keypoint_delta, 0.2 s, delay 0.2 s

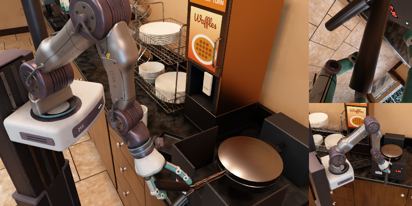R 15 543 410, 39 89 -25, 59 -44 -68, 40, tips 0 -4 123, 60 34 123, -6 3 123. Camera 747, -1 55 84, 100 2 0

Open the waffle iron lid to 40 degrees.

R495503502507500497509492492t500516494i500500500m505497498
